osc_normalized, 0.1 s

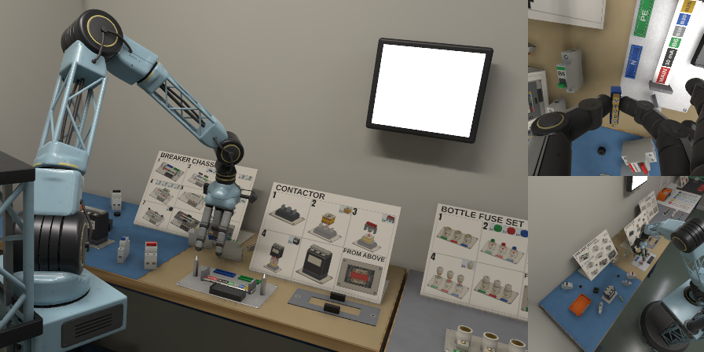R 646 88 130, 13 12 -99, -88 -44 -16, 5, tips 0 -16 175, 30 95 176, 0 12 177, -30 103 173. Base. Camera -426 -976 680, 74 63 -23, 66 -74 11

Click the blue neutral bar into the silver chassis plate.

[0.004, -0.059, -0.092, 0.006, 0.086, -0.032, 1.00, 0.000, 0.000, 0.000, 0.000, 0.000, 0.000, 0.000, 0.000, 0.000, 0.000, 0.000, 0.000, 0.000, 0.000, 0.000]
